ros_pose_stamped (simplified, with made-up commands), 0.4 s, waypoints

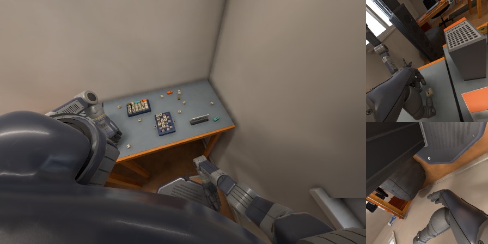R 108 -149 656, -73 -62 27, -19 -19 -96, 96, tips 15 -12 123, 21 106 124, 4 106 125, -13 107 122, -28 104 102. L 220 458 810, -3 -5 -100, 54 84 -6, 20, tips 17 -22 106, 17 -71 108, 6 -44 74, -10 -40 66, -21 -39 60. Base. Camera 96 26 1439, 49 18 -86, 34 -94 0
right_pose: {position: {x: 0.1079, y: -0.1486, z: 0.6564}, orientation: {x: -0.260, y: -0.546, z: 0.727, w: 0.326}}
right_gripper: {position: 0.0960}
right_thumb: {thumb_x: 0.0150, thumb_y: -0.0120, thumb_z: 0.1231}
right_index: {index_x: 0.0211, index_y: 0.1057, index_z: 0.1242}
right_middle: {middle_x: 0.0040, middle_y: 0.1063, middle_z: 0.1253}
right_ring: {ring_x: -0.0125, ring_y: 0.1067, ring_z: 0.1216}
right_little: {little_x: -0.0281, little_y: 0.1044, little_z: 0.1022}
left_pose: {position: {x: 0.2197, y: 0.4579, z: 0.8102}, orientation: {x: -0.282, y: -0.959, z: 0.028, w: 0.009}}
left_gripper: {position: 0.0204}
left_thumb: {thumb_x: 0.0170, thumb_y: -0.0220, thumb_z: 0.1064}
left_index: {index_x: 0.0168, index_y: -0.0712, index_z: 0.1075}
left_middle: {middle_x: 0.0064, middle_y: -0.0437, middle_z: 0.0739}
left_ring: {ring_x: -0.0099, ring_y: -0.0401, ring_z: 0.0660}
left_little: {little_x: -0.0211, little_y: -0.0392, little_z: 0.0600}
base: {forward: 0.0000, left: 0.0000, turn_left: 0.000}

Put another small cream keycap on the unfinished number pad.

right_pose: {position: {x: 0.1074, y: -0.1490, z: 0.6564}, orientation: {x: -0.259, y: -0.550, z: 0.725, w: 0.324}}
left_pose: {position: {x: 0.2200, y: 0.4580, z: 0.8070}, orientation: {x: -0.283, y: -0.959, z: 0.027, w: 0.010}}
left_gripper: {position: 0.0174}
left_thumb: {thumb_x: 0.0170, thumb_y: -0.0260, thumb_z: 0.1064}
left_index: {index_x: 0.0168, index_y: -0.0672, index_z: 0.1075}
left_middle: {middle_x: 0.0064, middle_y: -0.0437, middle_z: 0.0740}
left_ring: {ring_x: -0.0099, ring_y: -0.0402, ring_z: 0.0662}
left_little: {little_x: -0.0214, little_y: -0.0386, little_z: 0.0597}
